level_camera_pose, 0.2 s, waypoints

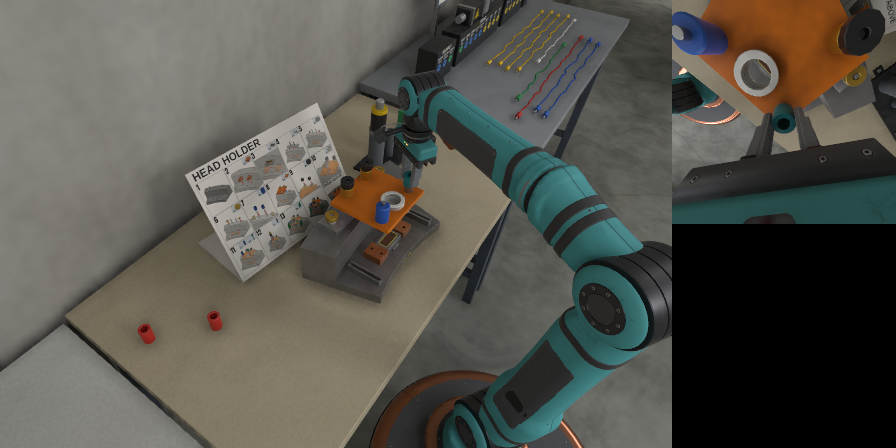R 182 732 864, 1 100 0, -41 0 91, 29. Base. Camera 949, 0 72 70, 100 -1 0
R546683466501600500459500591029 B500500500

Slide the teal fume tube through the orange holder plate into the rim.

R545688466500600500460500591000 B500501500
